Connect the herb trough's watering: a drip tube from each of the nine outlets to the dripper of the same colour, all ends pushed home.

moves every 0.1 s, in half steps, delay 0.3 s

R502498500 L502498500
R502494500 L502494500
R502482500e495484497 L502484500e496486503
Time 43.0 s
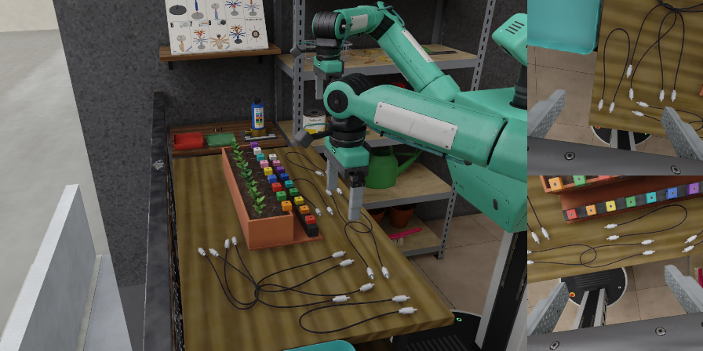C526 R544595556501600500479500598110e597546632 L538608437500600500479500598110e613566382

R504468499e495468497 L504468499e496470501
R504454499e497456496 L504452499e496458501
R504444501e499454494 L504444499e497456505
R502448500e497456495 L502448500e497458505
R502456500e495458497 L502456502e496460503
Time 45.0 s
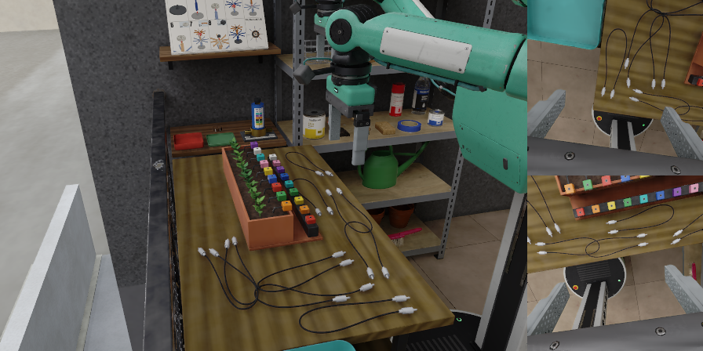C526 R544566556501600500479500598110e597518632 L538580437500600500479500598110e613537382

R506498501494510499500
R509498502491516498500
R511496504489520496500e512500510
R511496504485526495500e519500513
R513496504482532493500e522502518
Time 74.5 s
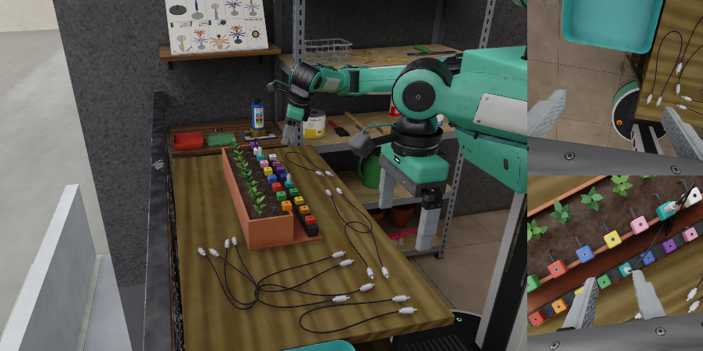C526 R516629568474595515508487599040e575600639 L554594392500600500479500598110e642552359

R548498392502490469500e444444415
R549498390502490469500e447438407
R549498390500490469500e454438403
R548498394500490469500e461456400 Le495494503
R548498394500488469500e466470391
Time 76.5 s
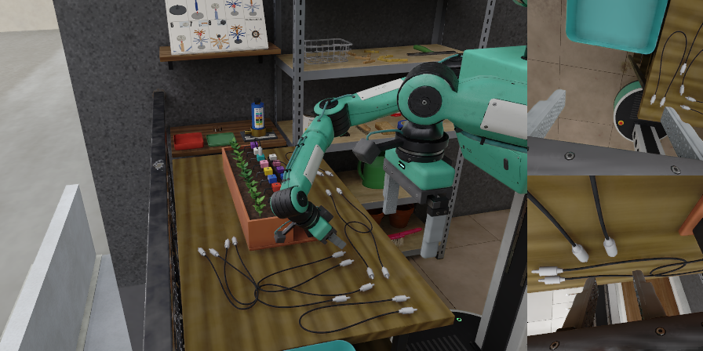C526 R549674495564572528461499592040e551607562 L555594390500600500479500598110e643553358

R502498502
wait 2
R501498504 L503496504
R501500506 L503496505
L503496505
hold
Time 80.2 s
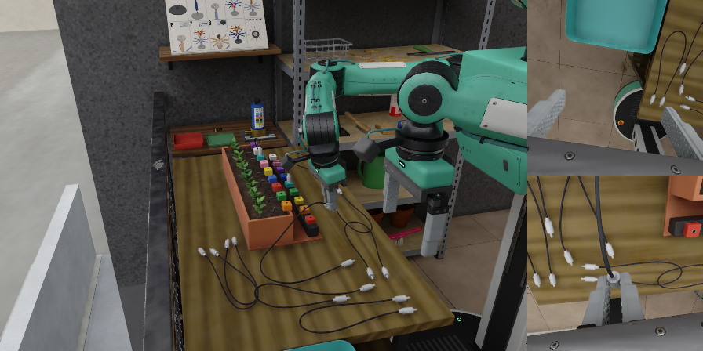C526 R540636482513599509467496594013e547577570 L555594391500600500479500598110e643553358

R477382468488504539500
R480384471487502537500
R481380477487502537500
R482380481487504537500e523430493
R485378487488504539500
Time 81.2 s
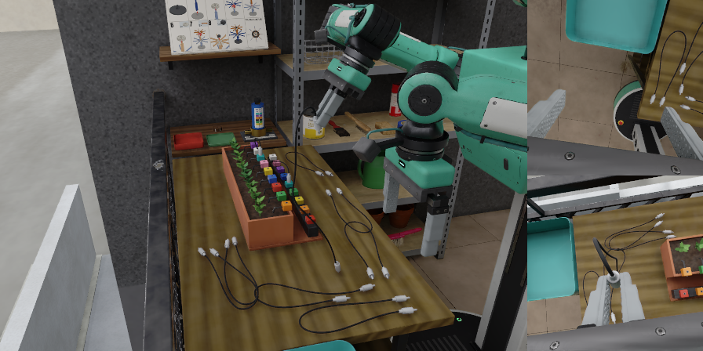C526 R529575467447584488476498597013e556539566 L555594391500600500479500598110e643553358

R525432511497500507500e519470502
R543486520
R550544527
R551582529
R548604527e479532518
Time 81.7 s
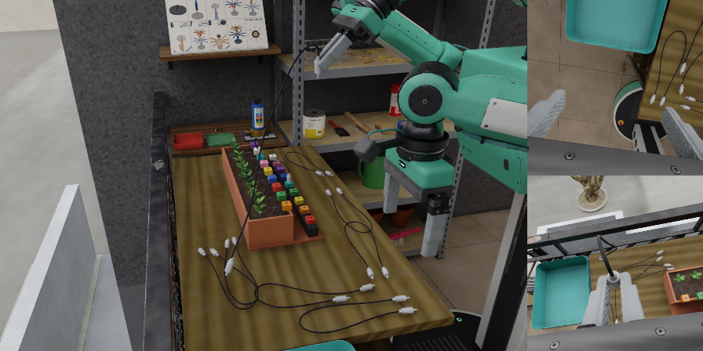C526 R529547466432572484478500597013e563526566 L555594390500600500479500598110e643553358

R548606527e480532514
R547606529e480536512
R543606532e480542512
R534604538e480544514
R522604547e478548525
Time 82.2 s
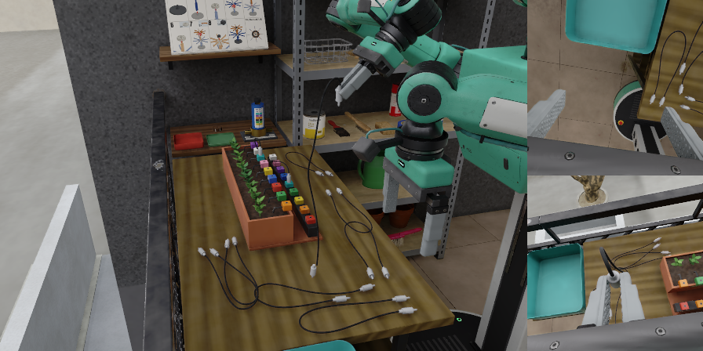C526 R542566472431571484477500597013e560531572 L555594391500600500479500598110e643553358

R502594561e480550545
R482586575e485554566
R466572582e492550583
R456566586e500550592
R449560590e508548600
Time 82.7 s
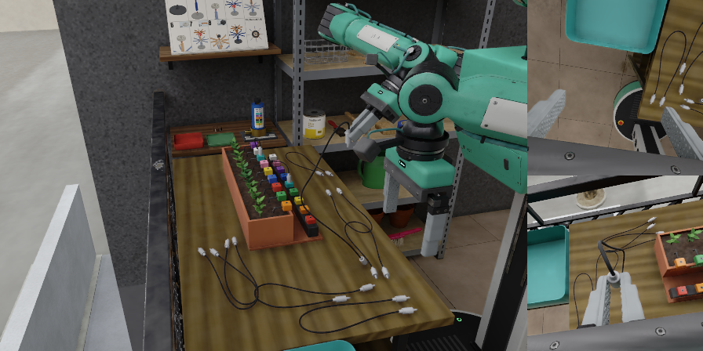C526 R548594483432571484477500597013e555543578 L555594391500600500479500598110e643553358

R446556588e514550601
R444552589e522546600
R446552588e529544592
R444552589e534542587
R442554589e538542586
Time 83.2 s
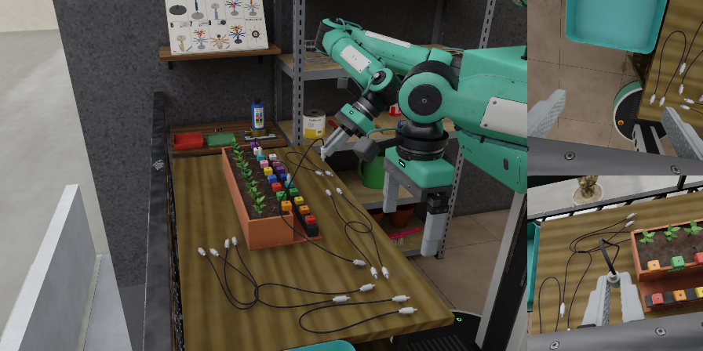C526 R536612504432571484477500597013e555555603 L555594391500600500479500598110e643553358

R442554589e541542580
R444556589e543538573 L502498502
R448558584e541536563
R451560579e537536552
R460562563e526534536
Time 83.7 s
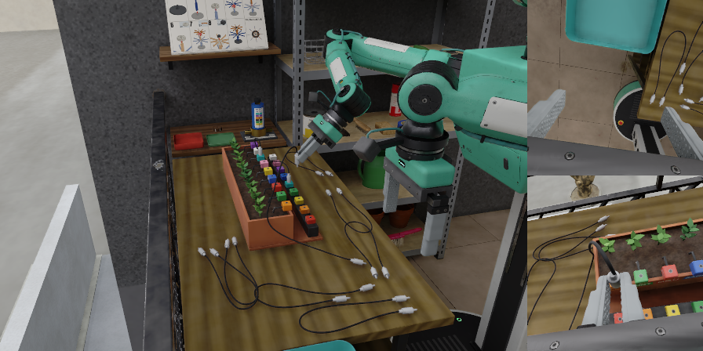C526 R521626527432572484477500597013e565566627 L555594391500600500479500598110e643553358

R471562549e514530518
R483544528e506520509
R491528516e500510500
R497512507e497504496
Re497506496
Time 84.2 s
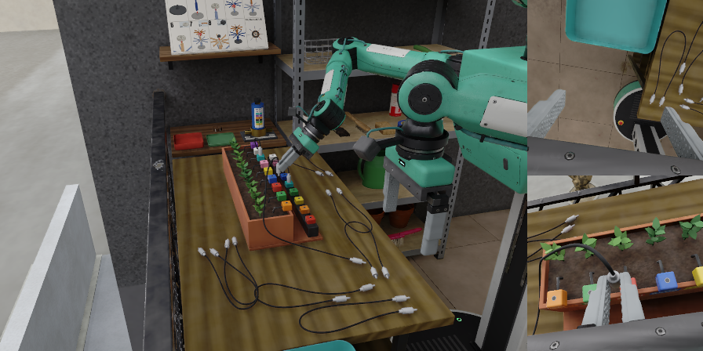C526 R509643545432572484477500597013e573575639 L555594391500600500479500598110e643553358

hold
hold
hold
hold
hold
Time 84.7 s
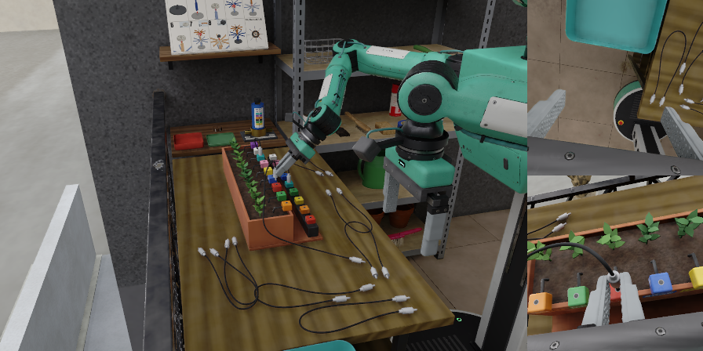C526 R508647548432572484477500597013e574577640 L555594391500600500479500598110e643553358

hold
hold
hold
R506506501
R508514500
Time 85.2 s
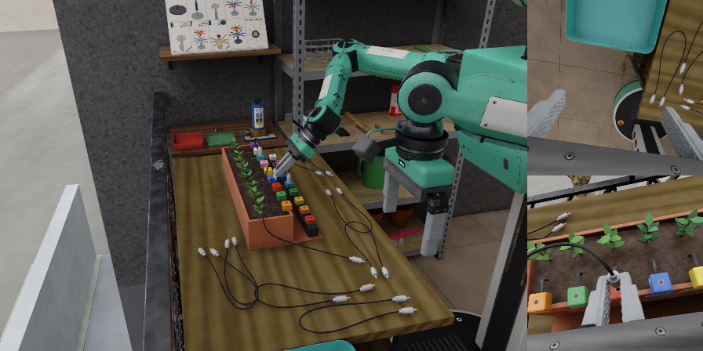C526 R508647548432572484477500597013e574577640 L555594391500600500479500598110e643553358

R506516501
R504512499
R502512500
R502514502
R503516504
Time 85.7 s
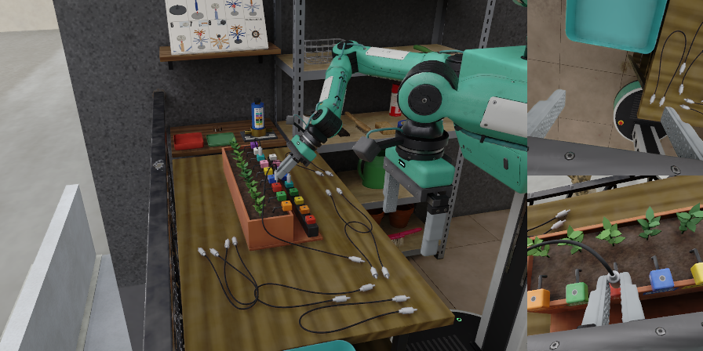C526 R509649547432571484477500597013e574578640 L555594391500600500479500598110e643553358

R503522504
R503534505e492510489
R504546507e492514489
R504542507501502496500e492512491
R503536505
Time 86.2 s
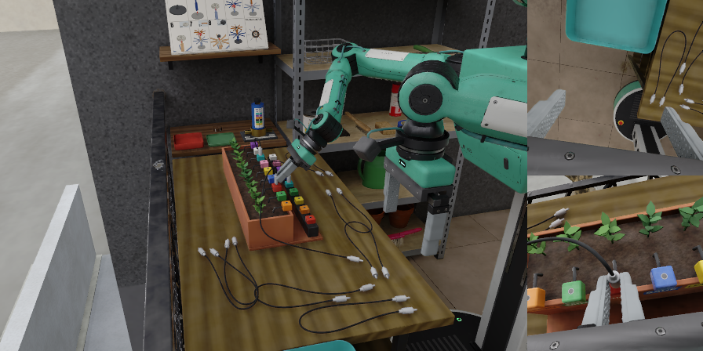C526 R508652547431570484477500597013e573580639 L555594391500600500479500598110e643553358

R505516503
R504498501
R504494501
R504492501
hold
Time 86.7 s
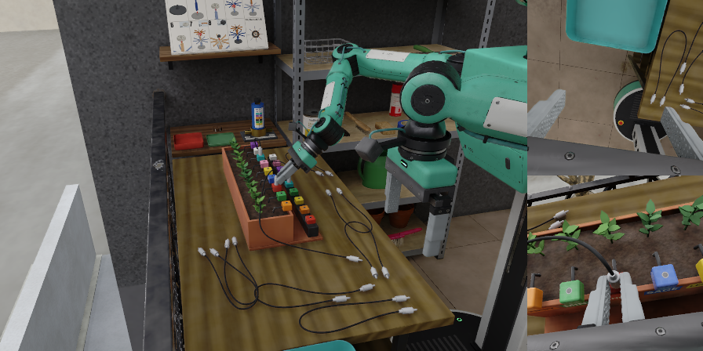C526 R508653547429569484478500598013e573581639 L556594390500600500479500598110e642553358

hold
R504494501500500500517
R504496501
hold
hold
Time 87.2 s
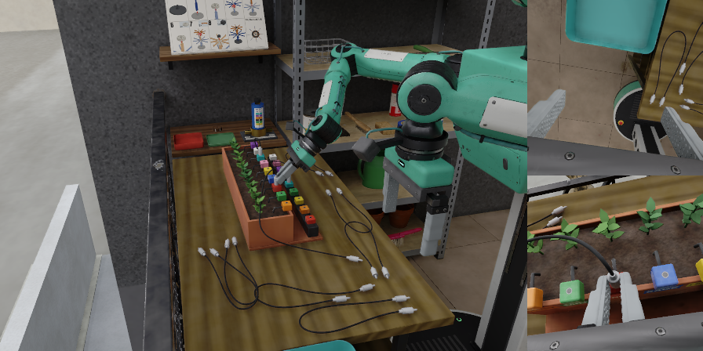C526 R508653547432571485478500598013e573580639 L555594391500600500479500598110e643553358

hold
hold
R502498500
hold
hold
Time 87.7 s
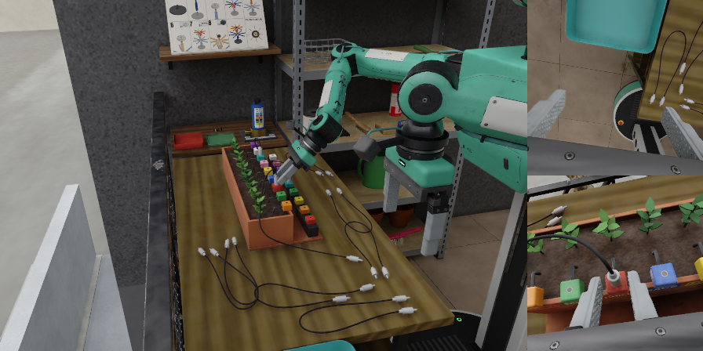C526 R509653547432571485478500598030e573580639 L555594391500600500479500598110e643553358

hold
R515486503500504488510
R530468506497506476500
R540436504498510468500e507452505
R546418497497512464500e504444499
R549414472496512462500e487442478
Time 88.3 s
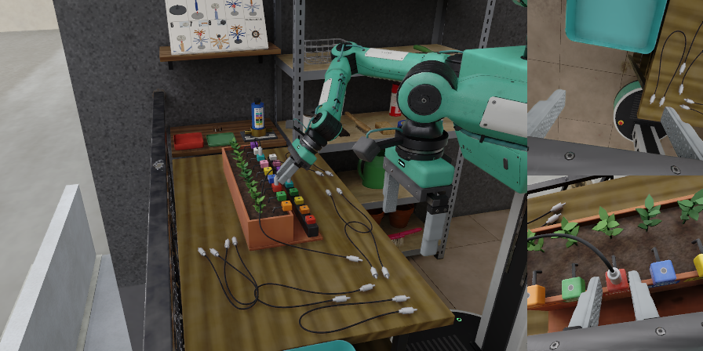C526 R510651548436575486480501598040e573579639 L555594391500600500479500598110e643553358

R550424445496510460500e468450453
R556454421498510460500e452460432
R563480408498512460500e445472421
R570496402496512460500e443488411
R570500402496512462500e448496413
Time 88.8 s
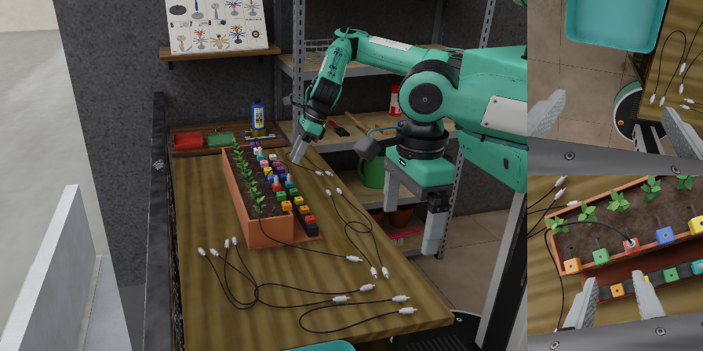C526 R522632541462592488491509599040e572566636 L555594391500600500479500598110e643553358

R570500402496512462500e452502412
R569502405496512462500e456512413
R567512405496512460500e460520414
R564528412496510460500e465532419
R551560430496510462500
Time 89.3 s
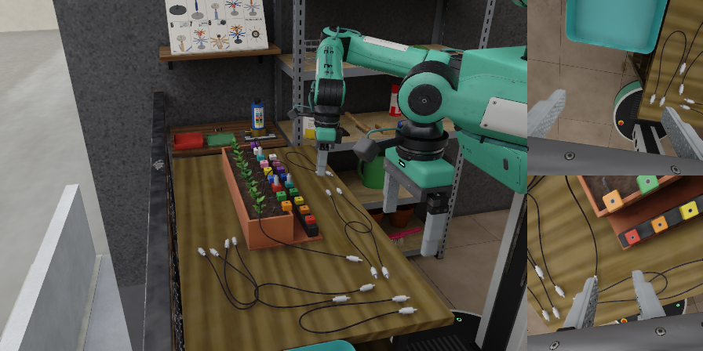C526 R540632515495599488506512599040e559562615 L555594391500600500479500598110e643553358

R540586453494512462500
R529602472494512462500
R524606479494512462500e493596475
R522604479496512462500e496592470
R520598480496512462500e502594471
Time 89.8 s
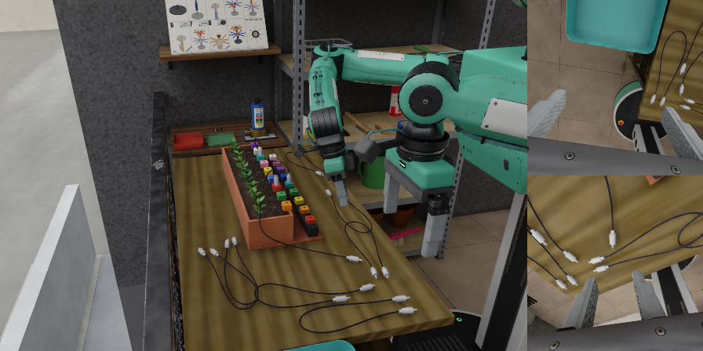C526 R553646496528595484521510597040e550573596 L555594390500600500479500598110e643553358

R519584484496512462500e507592474
R516562489497512464500e510576480
R513542493496510472500e509558484
R507524494496506482500
R504510499498502492500
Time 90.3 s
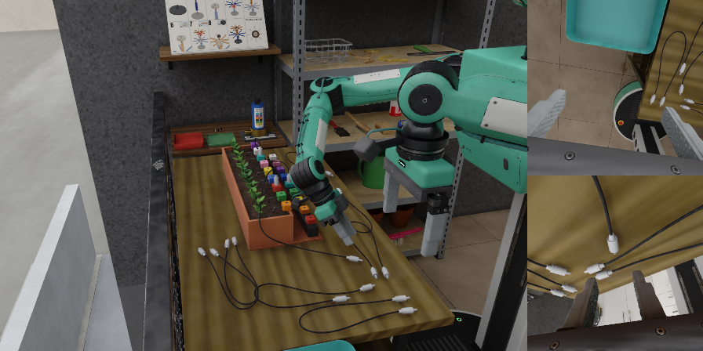C526 R558671491557579477534503594040e550597590 L555594390500600500479500598110e643553358

hold
hold
R505512503500498500486
R507528507
R507536507
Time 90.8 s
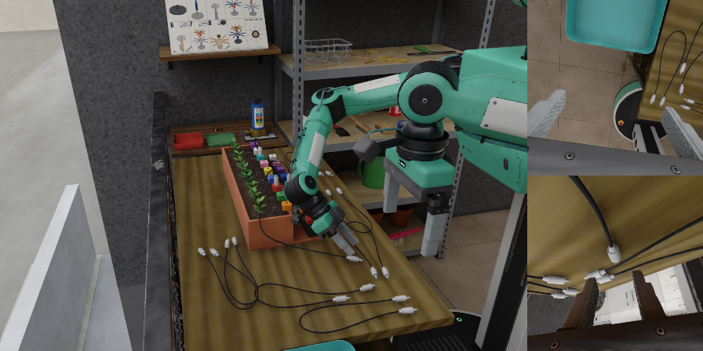C526 R559676489565571474537500593040e552606588 L555594391500600500479500598110e643553358

R503532504
R500522502
R500514502
hold
hold
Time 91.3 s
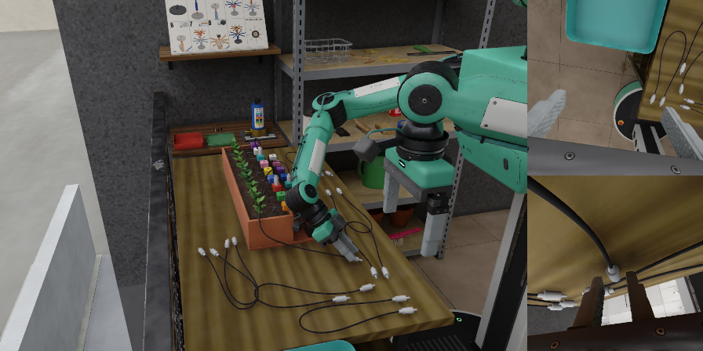C526 R560683490566571475536500593026e553609587 L555594391500600500479500598110e643553358

hold
R502498502498500500474
hold
hold
hold
hold
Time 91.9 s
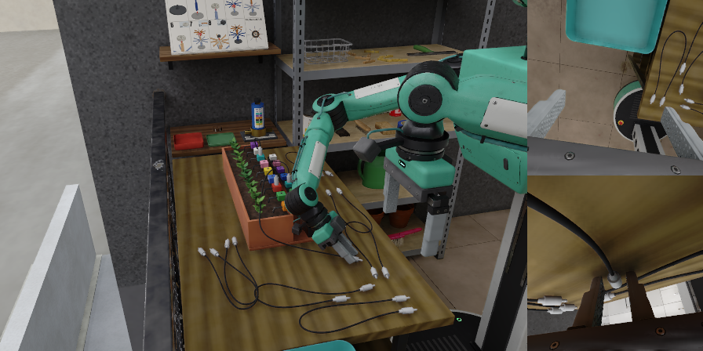C526 R560684490566571474536500593022e553611586 L555594391500600500479500598110e643553358

hold
R497488507502496512500
R494476509503492524500e489458504
R490458512503490534500e486438513
R491446514501490536500e487430515
R487438517502488538500
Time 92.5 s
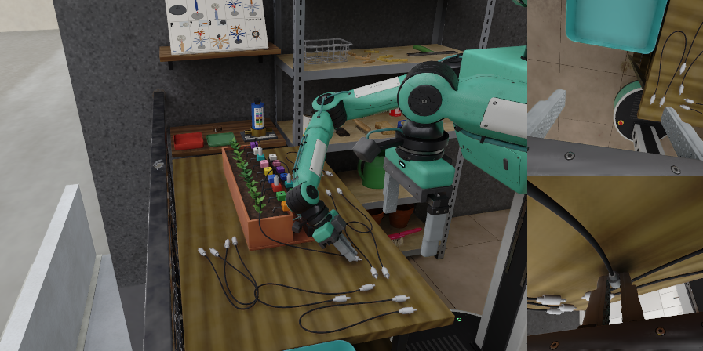C526 R559683491562575476535501594012e553609587 L555594391500600500479500598110e643553358

R485436517504488538500
R485434517504488538500
R485434517504488538500
R486434519504488540500e500424510
R484436522504490538500e503426514
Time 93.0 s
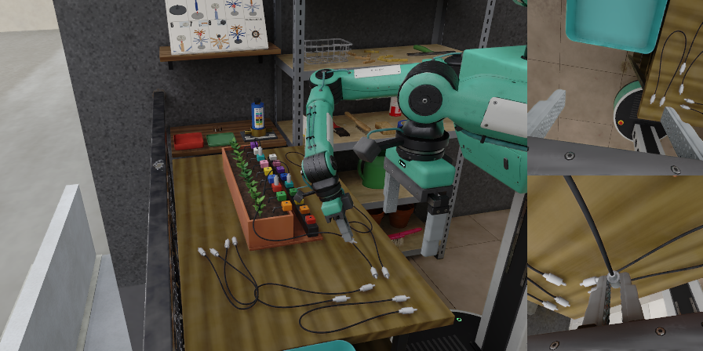C526 R556669494536592483523509597012e550591591 L555594391500600500479500598110e643553358

R477440529502490538500e508434519
R473448538504488538500
R467462549504488538500
R460474557504488538500
R460490563504490538500
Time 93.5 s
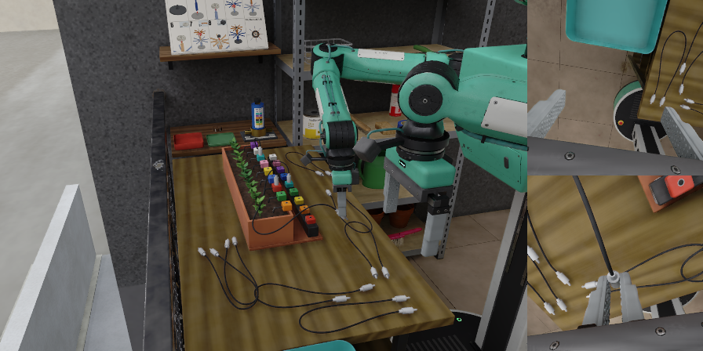C526 R551653500503599487509513599012e550572595 L555594390500600500479500598110e643552358

R460498563504490540500
R461512561504488540500e517498542
R464524554504488540500e513508534
R471538540504490540500
R479548527502490538500
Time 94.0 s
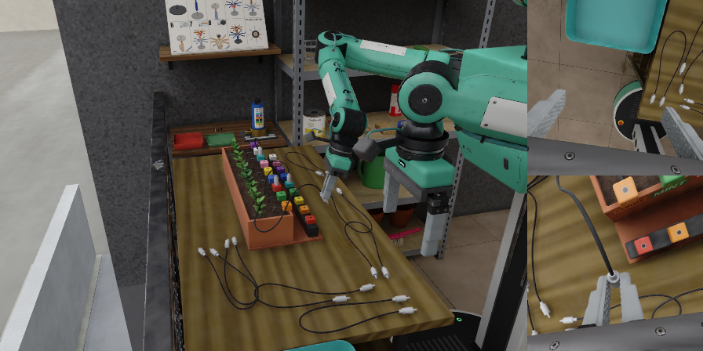C526 R540649515470595489494510599012e555565607 L555594391500600500479500598110e643553358

R485544515502488538500
R490536510504488538500
R493522506502492530500
R496512503500494520500e496522491
R498504502500498510500
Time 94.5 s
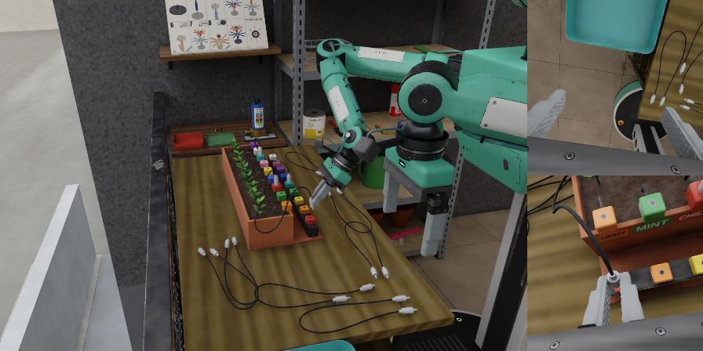C526 R533659522440579486482503598012e556572612 L555594391500600500479500598110e643553358

hold
hold
hold
R504506501
R506514501
R504516501
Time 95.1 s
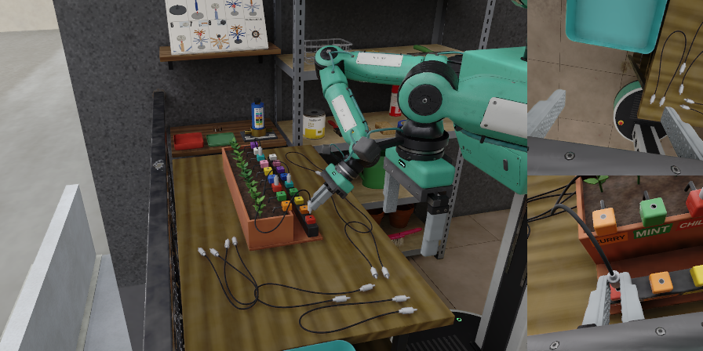C526 R532662523431571485478500598012e555577611 L555594391500600500479500598110e643553358

R502514502
R502512502
R502514502
R503516504
R503524505e504528507
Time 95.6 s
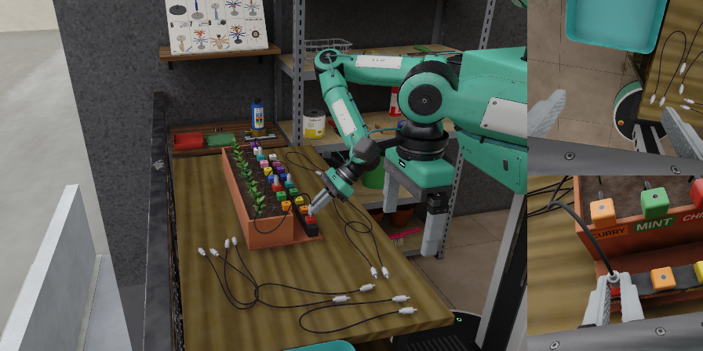C526 R533666523431571485478500598012e555580610 L555594391500600500479500598110e643553358

R503532505e507540513
R504540507
R502540508
R503528505
R503512504
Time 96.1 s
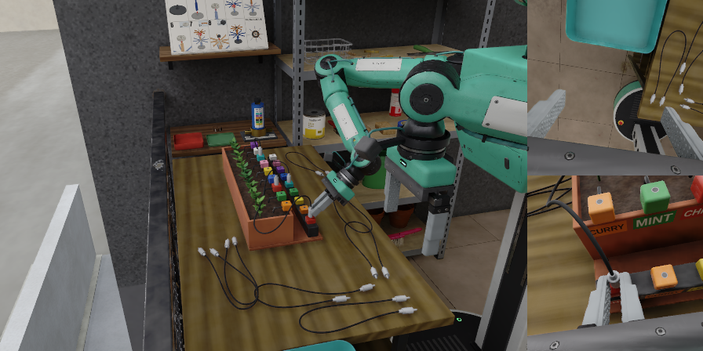C526 R533668523430569484478500598012e555585611 L556594391500600500479500598110e642553358

R502496502
R502492502
hold
hold
hold
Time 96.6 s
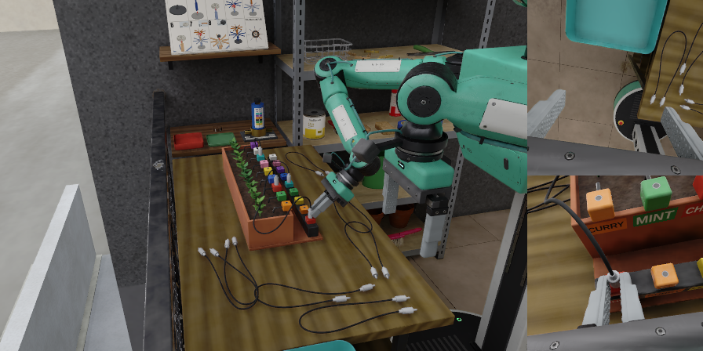C526 R533669523431571485478500598012e556586612 L555594391500600500479500598110e642553358

R502494502500500502518
R502496500
hold
hold
hold
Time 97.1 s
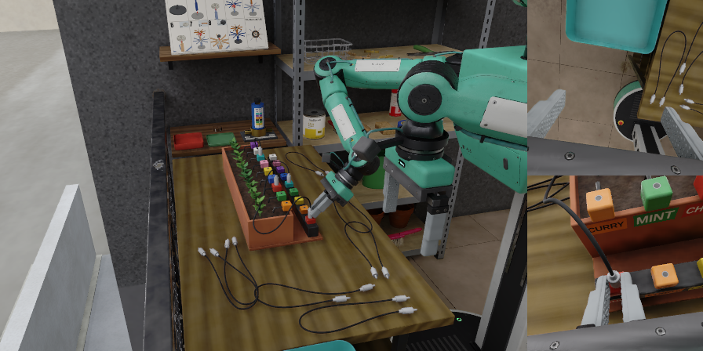C526 R533668523432571485478500598025e556586612 L555594391500600500479500598110e643553358

hold
hold
hold
R514490507502508487510
R525478513503518477500e497474495
R537466531504524471500e502462512
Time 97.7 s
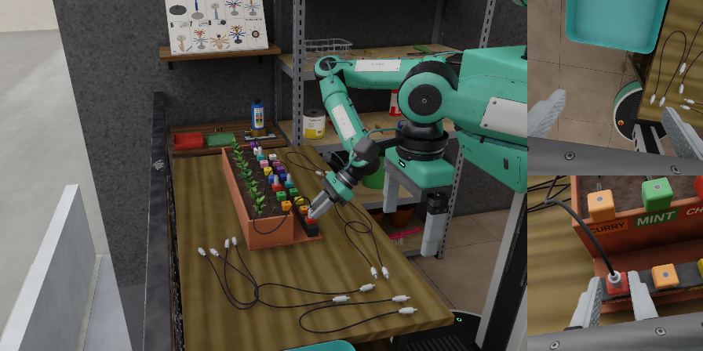C526 R533668523431571485478500598030e556586612 L555594391500600500479500598110e643553358

R543466552504524469500e515462536 Le494504501
R538478576502526467500e531470563
R528494590500526467500e542480577
R521504596498526468500e552490585
R521506596498524468500e555492581 Le495496503
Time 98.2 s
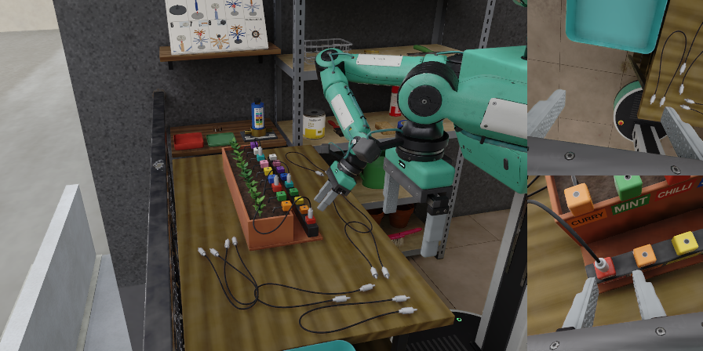C526 R540663529445583496493500600040e557579615 L555594390500600500479500598110e643553358

R521506594496524468500e561492578
R521504592496524468500e564498575
R521506592494524469500e570504574
R521506592492526469500e573504569
R520504590490526471500
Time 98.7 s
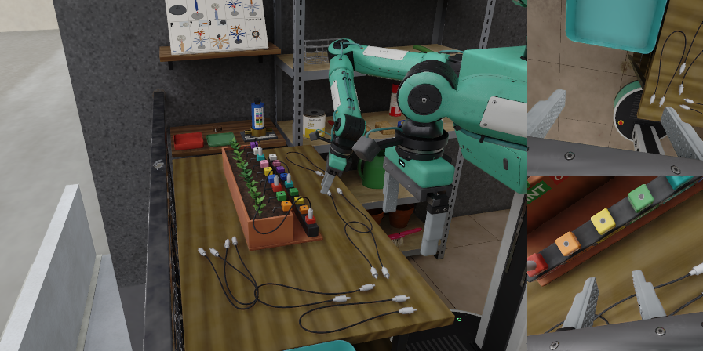C526 R546663553472596504516501599040e571575636 L555593391500600500479500598110e643553358

R520504590490524471500
R520502590488524470500
R522502587488524470500
R519502586486524472500
R519502586484526473500
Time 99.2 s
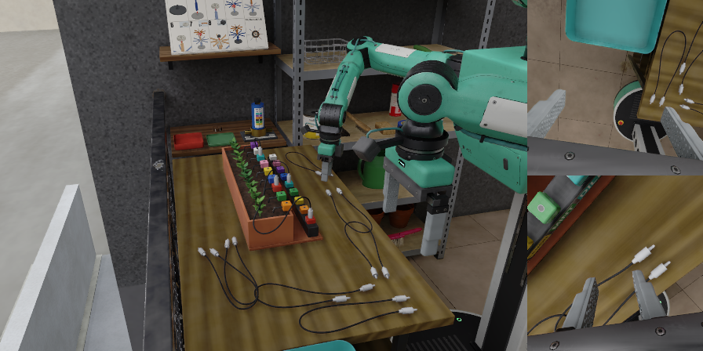C526 R550664576499600499538501593040e591577654 L555594391500600500479500598110e643553358

R519502586483526475500
R519502586483524475500
R517502584481524475500
R516504580481524475500
R515516576479524476500
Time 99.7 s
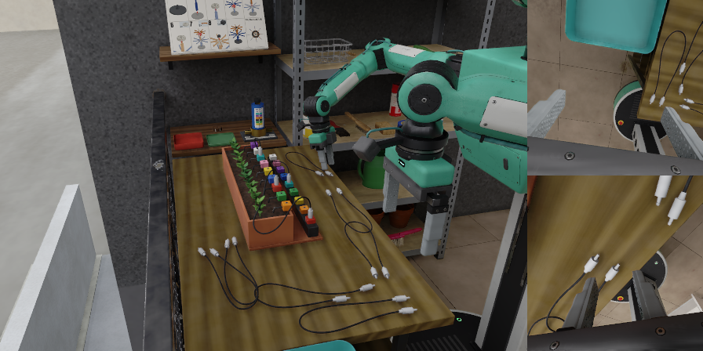C526 R555665599523596483558501581040e610581665 L555594391500600500479500598110e643553358

R513528567477524478500
R509538543478524480500
R506540517478524482500
R502530502481520486500
R502518500485514489500
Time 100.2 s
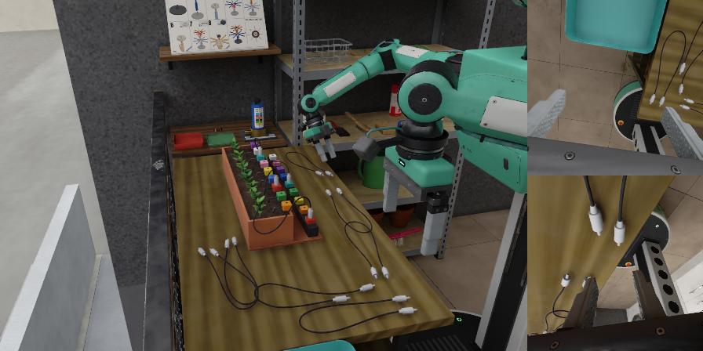C526 R559669620536583458575501566040e619582668 L555594391500600500479500598110e642553358

R502506498493508495500
hold
R504498499
R502498500
hold
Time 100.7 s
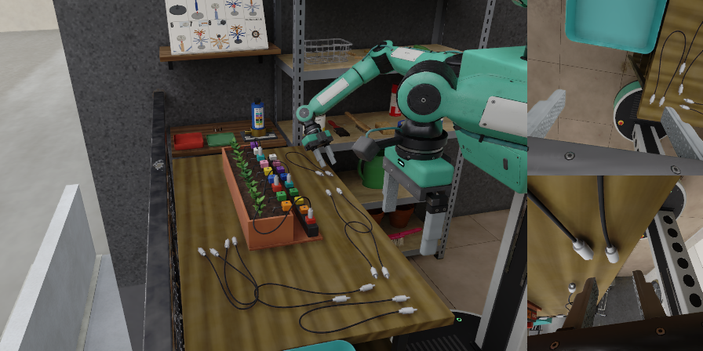C526 R559676622538571441584500554040e615584666 L555594391500600500479500598110e642553358

hold
R502498498
hold
hold
R502498498
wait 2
